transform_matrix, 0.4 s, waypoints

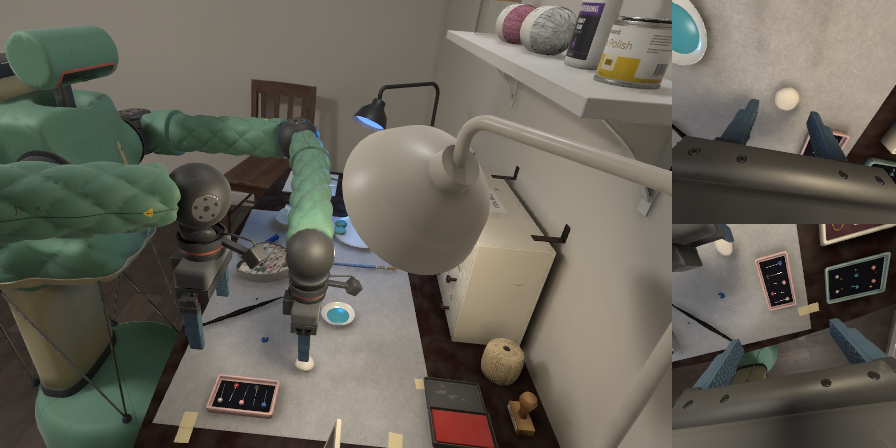R 557 -472 209, 0 0 -100, 0 -100 0, 110. L 700 -370 63, 0 0 -100, 0 -100 0, 62. Camera 764 -954 667, -3 87 -49, 100 7 6
right matrix: 1.000 0.001 -0.002 0.557 0.001 -1.000 0.002 -0.472 -0.002 -0.002 -1.000 0.209; gripper: 0.110
left matrix: 1.000 0.001 -0.002 0.700 0.001 -1.000 0.002 -0.370 -0.002 -0.002 -1.000 0.063; gripper: 0.062

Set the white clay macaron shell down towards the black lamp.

right matrix: 1.000 0.001 -0.001 0.557 0.001 -1.000 0.001 -0.472 -0.001 -0.001 -1.000 0.209
left matrix: 1.000 0.002 0.000 0.701 0.002 -1.000 -0.001 -0.373 0.000 0.001 -1.000 0.058
